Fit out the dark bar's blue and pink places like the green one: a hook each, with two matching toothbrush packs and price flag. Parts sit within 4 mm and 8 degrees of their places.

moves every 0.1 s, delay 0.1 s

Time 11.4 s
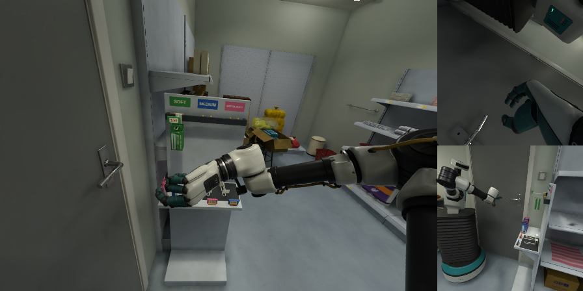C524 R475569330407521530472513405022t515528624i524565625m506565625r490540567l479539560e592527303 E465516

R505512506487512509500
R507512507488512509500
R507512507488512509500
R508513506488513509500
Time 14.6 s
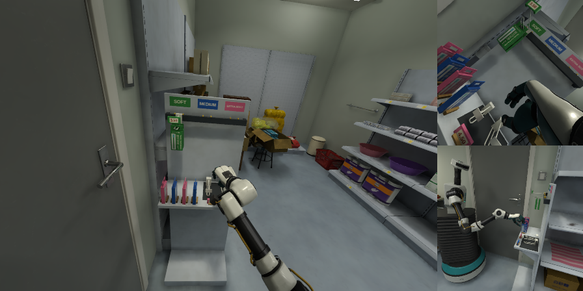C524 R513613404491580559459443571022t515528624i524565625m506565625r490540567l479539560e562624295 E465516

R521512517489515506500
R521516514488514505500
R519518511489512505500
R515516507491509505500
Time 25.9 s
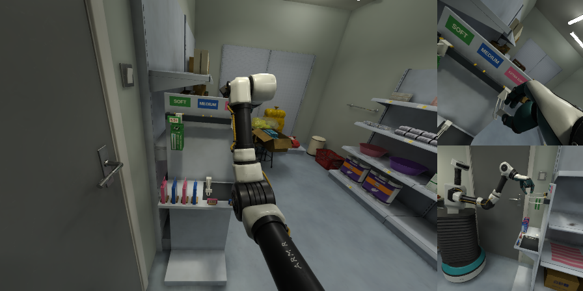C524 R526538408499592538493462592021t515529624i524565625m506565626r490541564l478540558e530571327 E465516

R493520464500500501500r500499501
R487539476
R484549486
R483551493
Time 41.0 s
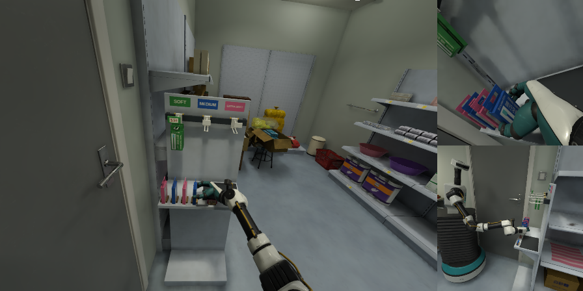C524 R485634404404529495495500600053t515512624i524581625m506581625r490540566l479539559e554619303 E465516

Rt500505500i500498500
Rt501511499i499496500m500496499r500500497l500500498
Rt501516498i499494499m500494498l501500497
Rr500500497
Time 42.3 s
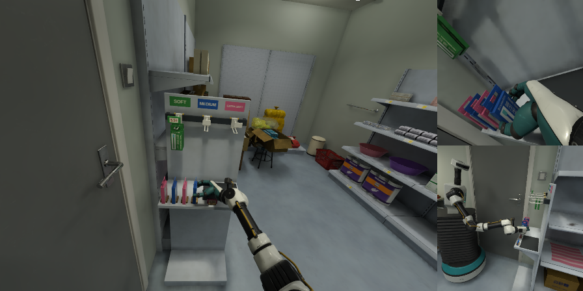C524 R486630404405529495495500600050t515514624i524579625m506579625r490541557l479540552e556619303 E465516

R502466495501516500500
R502469494501519501500
R502472494501519501500r500502499l500501499
R502472494500520501500
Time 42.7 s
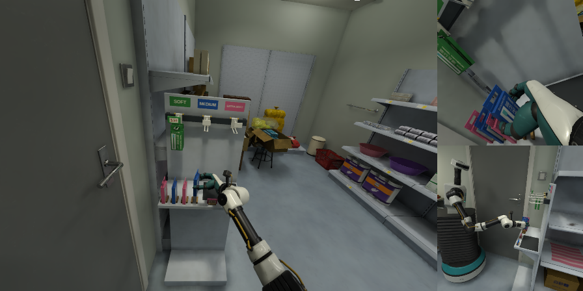C524 R487617403406530517517500598050t515514624i524579625m506579625r490541556l478541551e554625296 E465516

R502472494500520501500
R501472494501520501500
R501473495501520500500
R501473495501520500500
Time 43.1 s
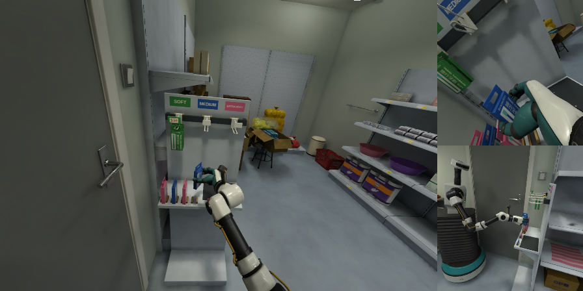C524 R488607402414529542544499590050t515514624i524579625m506579625r490543556l478542551e545629292 E465516

R501472495501520500500
R501473495500520501500
R501473496500520501500
R501474496500520500500
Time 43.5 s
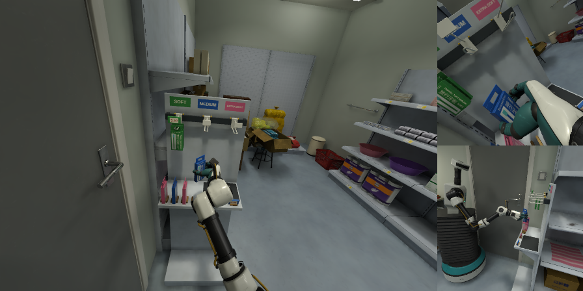C524 R490596402429528564567500574050t515514624i524579625m506579625r490543556l478542551e531629291 E465516

R500474496500520500500
R500473496500520500500
R500473496500520500500
R500473496500520500500
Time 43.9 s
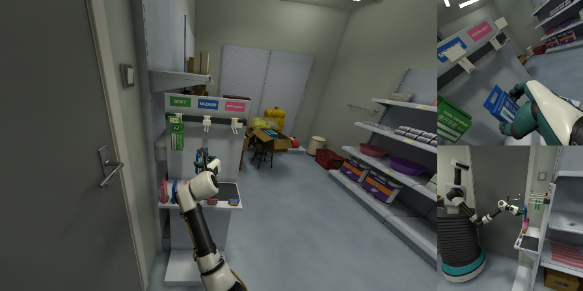C524 R492586401450528582585499552050t515514624i524579625m506579625r490543556l478542551e516624293 E465516

R500474498500520500500
R500474500501520500500
R499476504501519500500
R498478508500518500500
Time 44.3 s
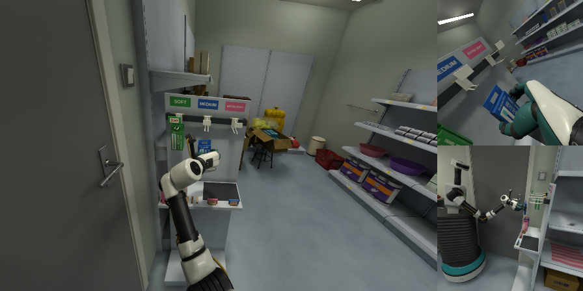C524 R493576402475528593596499526050t515514624i524579625m506579625r490543556l478542551e505614297 E465516

R498482512500516500500
R498487512500512500500
R498491509500508500500
hold
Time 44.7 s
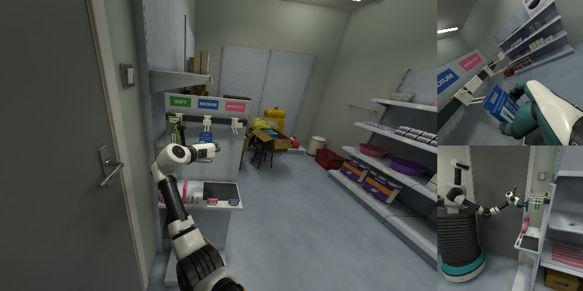C524 R493570407495528596600500506050t515514624i524579625m506579625r490543556l478542551e500603303 E465516

R500497500
hold
hold
R499498504500499500500
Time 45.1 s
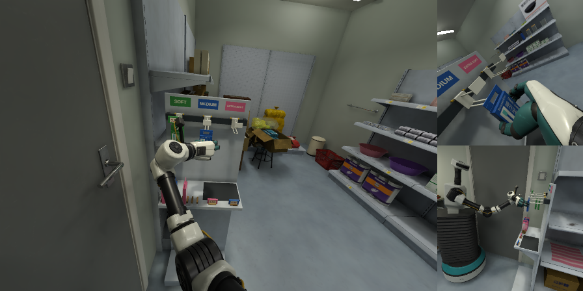C524 R493569408496528596600500504050t515514624i524579625m506579625r490543556l478542551e500603304 E465516

R499499510
R499499512499499501500
R499500510
R499500508
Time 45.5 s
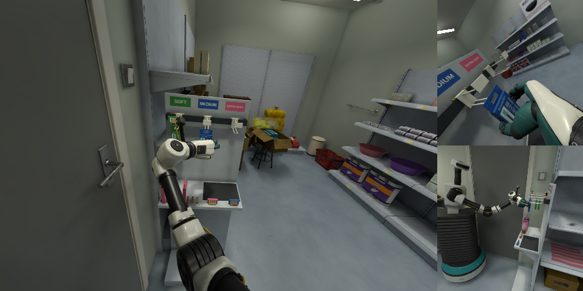C524 R493570412495529596600500505050t515514624i524579625m506579625r490543556l478542551e501600306 E465516

R499501509
R499501512
R499500517
R499498521
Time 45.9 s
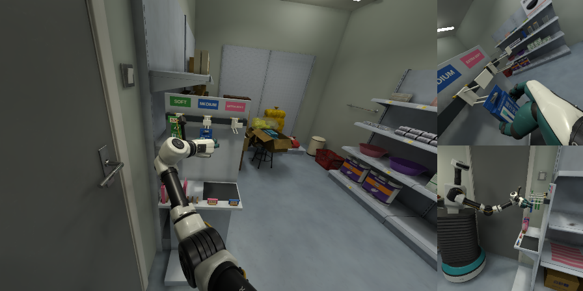C524 R492571417495529596600500505050t515514624i524579625m506579625r490543556l478542551e501596309 E465516

R499497523
R499497523
R499498520
R500499511
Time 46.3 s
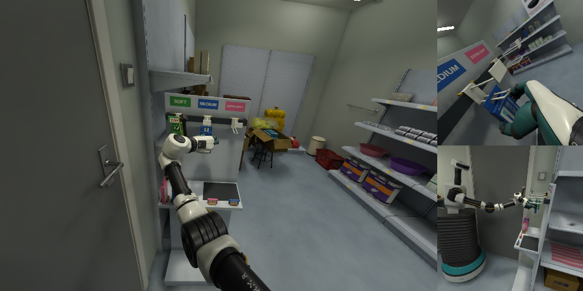C524 R492571427495529596600500505050t515514624i524579625m506579625r490543556l478542551e502585314 E465516

R499500502
R499500498
hold
hold
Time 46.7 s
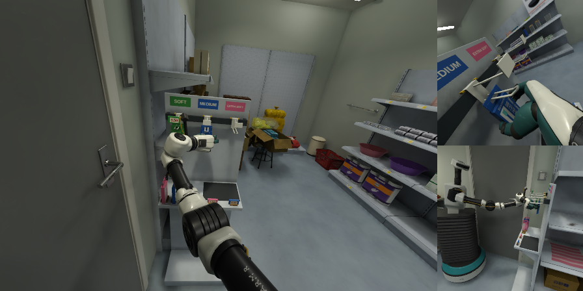C524 R492572429495529596600501505050t515514624i524579625m506579625r490543556l478542551e502583315 E465516

hold
Rt501511499i499494500m500494499
Rt500504500i500498500m500498500
Rt500499500i500501500m500501500
Rt499497500i500503500m500503500
Rt499495500i500505500m500505500
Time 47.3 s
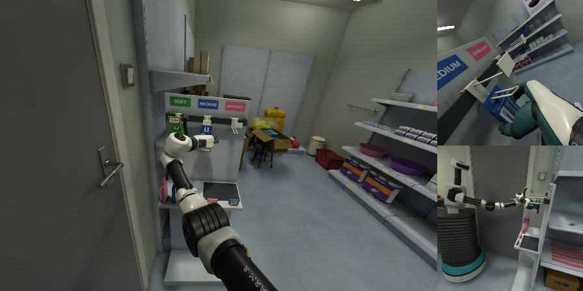C524 R492572429495529596600500505054t515512624i524581625m506581625r490543556l478542551e501583315 E465516

Rt500492500i500508500m500508500r500498504l500498503
Rt500495500i500505500m500506500r500499504l501497505
Rm500503500r500498507l501498506
R500497496t500496500i500504500m500504500
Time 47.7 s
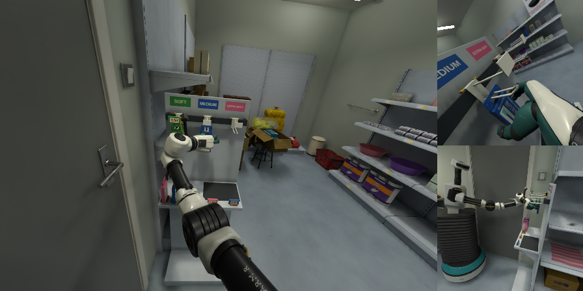C524 R492572429495529596600500505067t515506624i524587625m506588625r490541560l478539555e502583314 E465516

R501499485r500500503l500500504
R502501472r500500502l500500502
R502503460r500500502l500500502
R502504453501499500500t500498500i500501500m500501500
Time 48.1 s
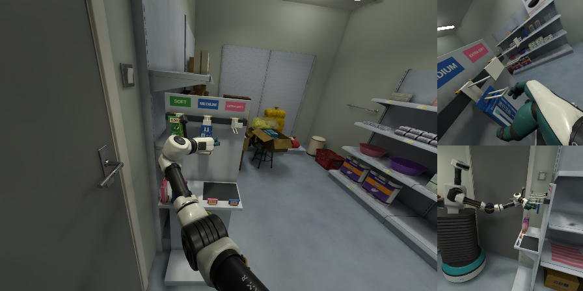C524 R492573420494529595600501506074t515503625i524591626m506591626r490541564l478539559e502595309 E465516

R502511456501494500500t500499500r500500502
R502519466500487499500i500501500
R501522479500483499500
R500523489500481500500
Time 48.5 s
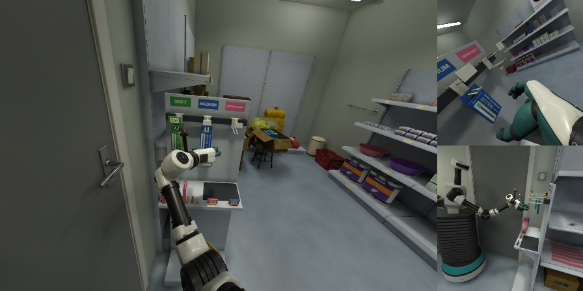C524 R492580406479529593598500522075t515501625i524592626m506592626r490541566l478539559e506614298 E465516

R500522496500481500500
R499523498500481500500
R499522499500481500500
R499522499500481500500
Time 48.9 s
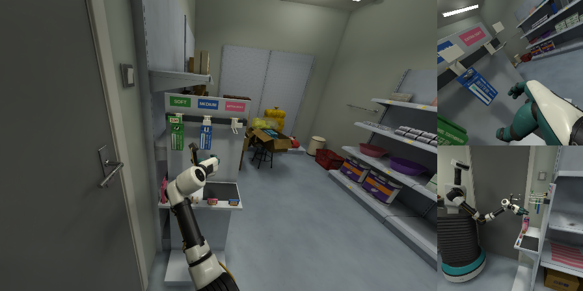C524 R491590405455529584588500547076t515501625i524592626m506592626r490541566l478539559e516624293 E465516

R499522499501480500500
R499522499500480500500
R499521499500481500500
R499521499500481499500
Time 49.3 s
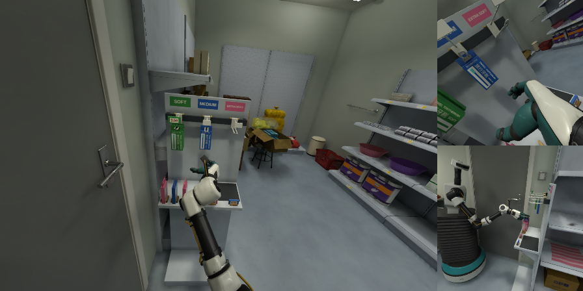C524 R490600405433529569572500570076t515501625i524592626m506592626r490541566l478539559e529629291 E465516

R498523500500480499500
R498522500500480500500
R498522500500481500500
R498522500500481500500
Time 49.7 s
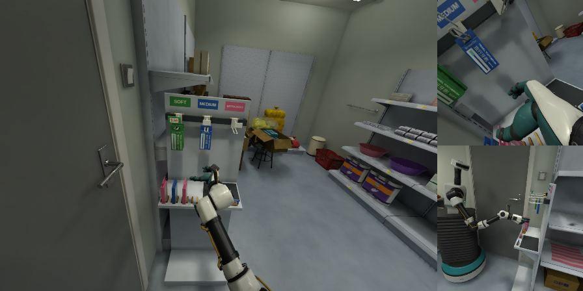C524 R488610404417529548550500587076t515501625i524592626m506592626r490541566l478539559e542630291 E465516

R498523500500480500500
R498523501500480500500
R498523501500481499500
R498522501500481499500
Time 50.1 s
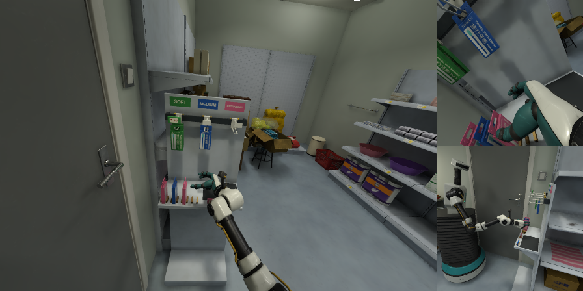C524 R486620404407529523524500597076t515501625i524592626m506592626r490541566l478539559e552627295 E465516

R498521501499481499500
R498518501499482500500
R498515500500486500500
R498510499501489499500
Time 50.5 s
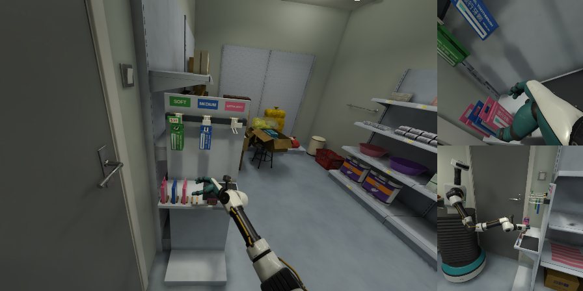C524 R485629404404529500500500600076t515501625i524592626m506592626r490541566l478539559e555621301 E465516

R498504498500494499500
hold
hold
R500498499
hold
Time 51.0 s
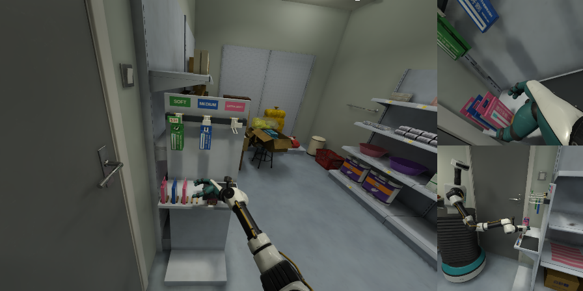C524 R485630404405530495495500600076t515501625i524592626m506592626r490541566l478539559e555619303 E465516

R496499499
R487501498500499500500
R480503498
R478504498
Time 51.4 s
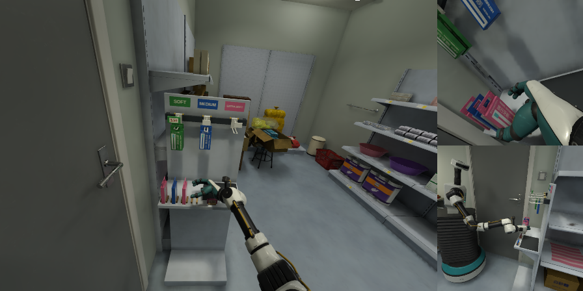C524 R481632404405530494494500600076t515501625i524592626m506592626r490541566l478539559e551620303 E465516

R479504498501500501500t500501500m500499500
R482504497t500506500i500497500m500497499r500500499l501500499
R487502497t500501500i500499500m500499500r500499500l501500500
R493499498t500506500i500496500m500497500r500500499l500500499
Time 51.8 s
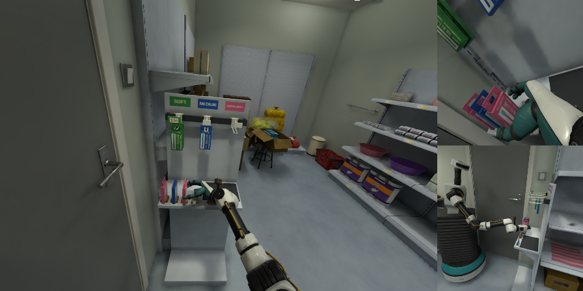C524 R474634403404529494494500600070t515505625i524590626m506590625r490540566l479539559e545620303 E465516

Rt500501500i500499500m500499500r500500501l500500501
Rt500507500i500497500m500496500r500500499l500500499
Rt500504500i500496500m500495500r500500501l500500501
Rm500495500
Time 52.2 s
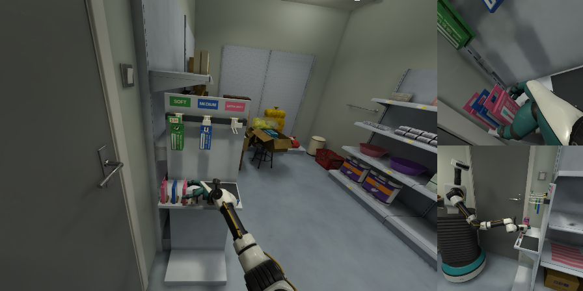C524 R473634403404529494494500600062t515510625i524587626m506586625r490540566l479539559e544620303 E465516

Rt500503500i500495500m500495500
Rt500504500i500495500m500495500
Ri500495500m500495500
Rt500503500i500495500m500495500
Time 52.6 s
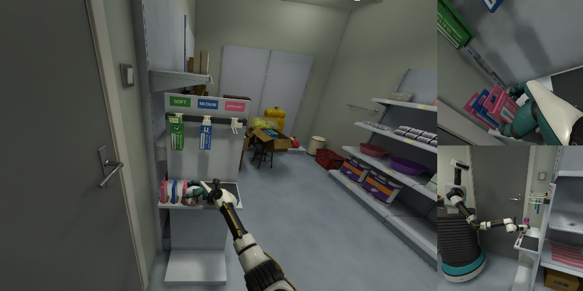C524 R473634403404529494494500600054t515513625i524581626m506581625r490540567l478539560e544620303 E465516

Rt500499500i500495500m500501500
Rt500501500i500499500m500499500
Rt500508499i500498499m500497499r500500498l501500499
Rt501514498i499496499m500494498r500500497l501500497
Rt501516498i499494499m500493498
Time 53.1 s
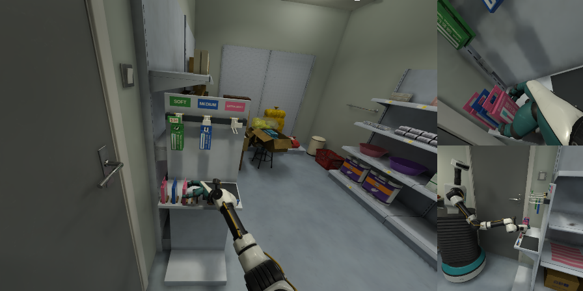C524 R473634403404529494494500600052t515513624i524580625m506580625r490540566l479539559e544620303 E465516

Rt501514499m500493499r500500497l501500497
Ri500492500m500491499r500500497l500500498
Rt501514498r500500497l500500498
Rr500500497l500500498
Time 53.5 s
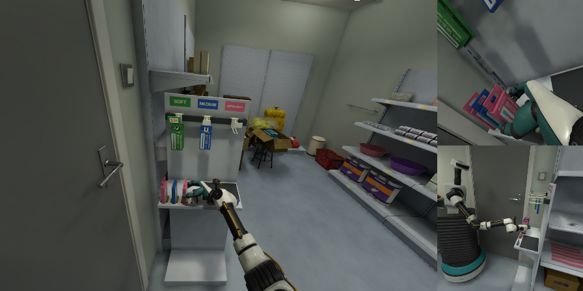C524 R473634403404529494494500600050t515514625i524579625m506579625r490540562l479540556e544620303 E465516

R500497499
R500487499i499493499m500493498r500501497l500501498
R502475498500501499500
R508467497500506499500r500501498l500501498
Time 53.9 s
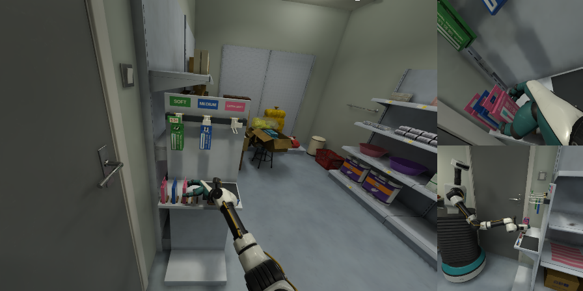C524 R474630403405529495494500600050t515514624i524578626m507578625r490541558l479540553e545620303 E465516

R515466496500512500500
R521467496500517501500r499501498l500501498
R524470496500519501500
R525472495500520500500
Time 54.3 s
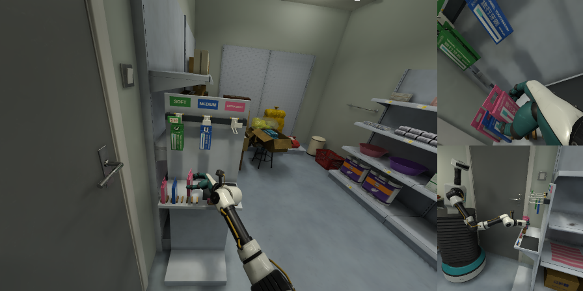C524 R482617403406530515516500599050t515514624i524578625m507578625r490542556l478541551e550625297 E465516

R524473495501519500500
R523473496501519501500
R523473496501520501500
R524473496500520500500
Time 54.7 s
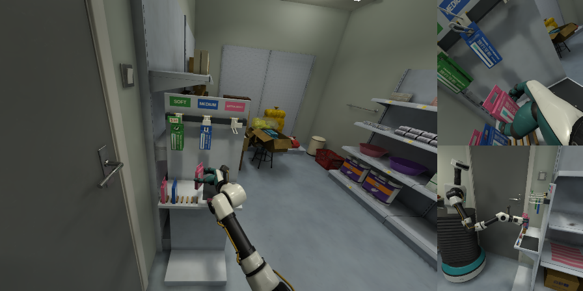C524 R492607403413529541542499591050t515514624i524579625m507578625r490542556l478542551e552628293 E465516

R524473496500520500500
R524472497500520500500
R523472497500520500500
R523473497500520500500
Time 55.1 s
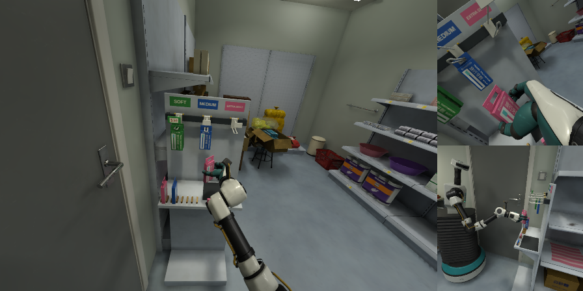C524 R503596403428529563566500575050t515514624i524579625m507578625r490542556l478542551e550628293 E465516

R523474496500520500500
R523473497500520500500
R522473497500519500500
R522473498500520500500
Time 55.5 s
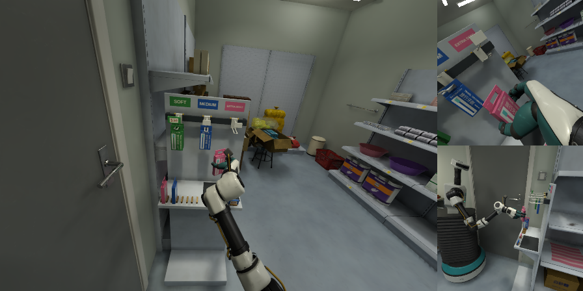C524 R513586402448529580584500555050t515514624i524579625m507578625r490542556l478542551e544626297 E465516

R522474498500520500500
R521474499500520499500
R520474501500520499500
R515477507500519500500
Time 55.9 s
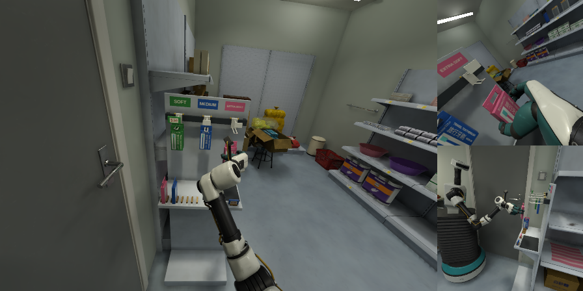C524 R525574403476529593597499526050t515514624i524579625m507578625r490542556l478542551e536621302 E465516

R510479512500518500500
R503485514500514500500
R500489512500511500500
R499493507500506500500
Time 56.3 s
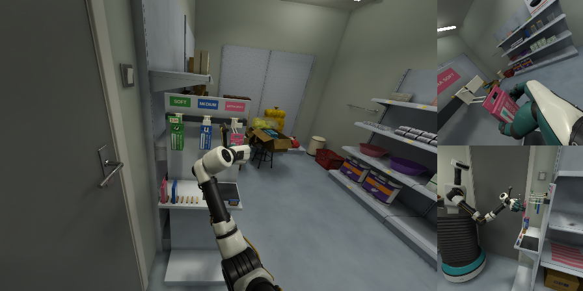C524 R527570408492529595600499508050t515514624i524579625m507578625r490542556l478542551e527613308 E465516

hold
hold
hold
R500499505501500500500
R500500510502501500500
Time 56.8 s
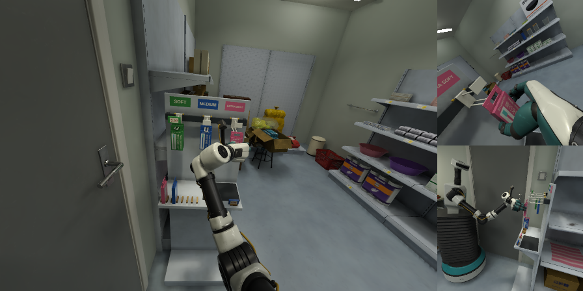C524 R527569411494528596600499506050t515514624i524578625m507578625r490542556l478542551e526611310 E465516

R500500512
R500499510
R499500509
R499501509
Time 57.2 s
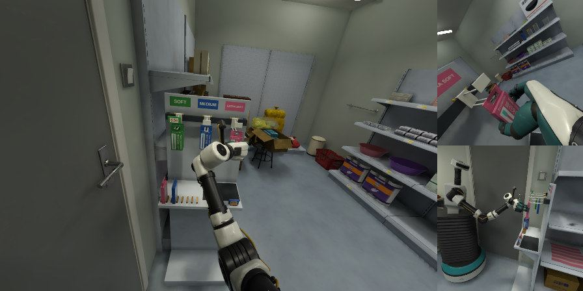C524 R527570415495527596600499505050t515514624i524578625m507578625r490542556l478542551e525609311 E465516

R499501512
R499499516
R498499521
R498498523
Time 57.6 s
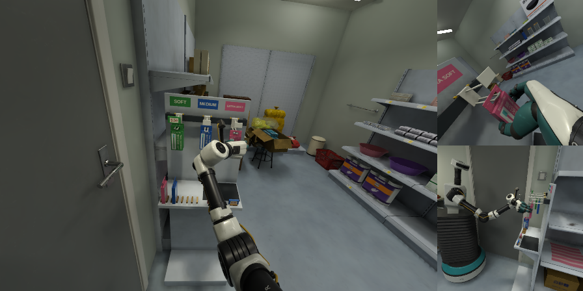C524 R526571422495527596600499505050t515514624i524578625m507578625r490542556l478542551e524605314 E465516

R498498523
R498497520
R499498512
R500500503
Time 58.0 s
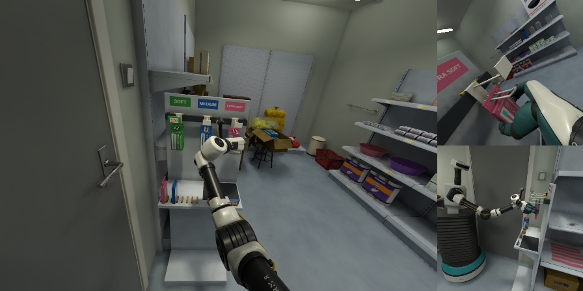C524 R526571431495528596600499505050t515514624i524578625m507578625r490542556l478542551e522598317 E465516

R500500498
hold
hold
hold
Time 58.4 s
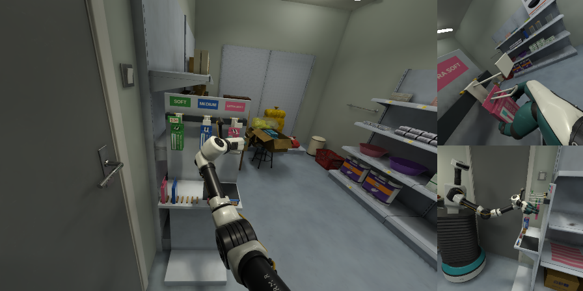C524 R526572431495527596600499505050t515514624i524579625m507578625r490542556l478542551e522598317 E465516

Rt500508500i500497500m500497500r500501500
Rt499500500i500499500m500499500r500500499
Rt500498500i500502500m500502500r500499500
Rt500496500i500504500m500504500r500499500
Rt500493500i500509500m500508500r500499502l500499501
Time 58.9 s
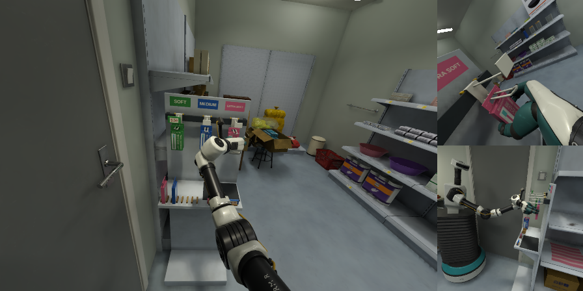C524 R526572431495527596600499506055t515511624i524581626m507581625r490541556l478542551e522598317 E465516

Ri500507500m500507500r500499504l501498505
Rt500497500r500499507l500499504
Rl501498504
R500498492t500496500i500504500m499504500l501499504
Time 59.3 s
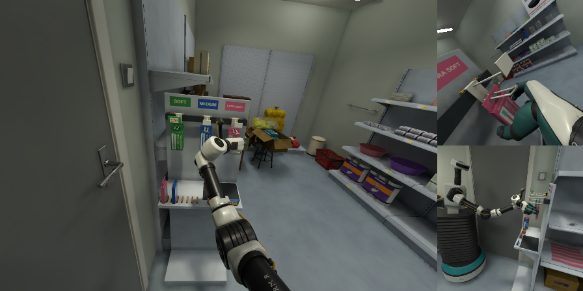C524 R526572431495527596600499506067t515506625i524588626m507587625r490540562l478540555e522598317 E465516

R501500480t500496500r500500502l501499504
R502502465r500500502
R502503453m500501500r500500502
R498507452500496500500t500499500i500501500m500502500
